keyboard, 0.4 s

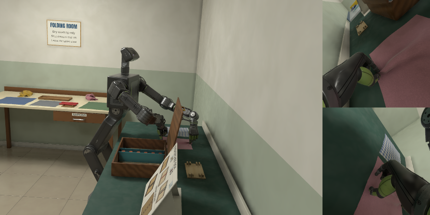R 52 757 2115, 21 98 0, 7 -1 100, 26, tips 16 18 124, 15 73 126, 7 44 74, -10 40 66, -22 39 60. L 281 764 2094, -1 100 -1, 7 1 100, 0, tips 13 -38 122, 18 -51 123, 7 -45 63, -10 -43 56, -22 -41 51. Base. Camera 777, 1 23 97, 100 -6 0

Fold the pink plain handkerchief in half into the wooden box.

R> r2 w1 j3 x2 thumb -1 1 0
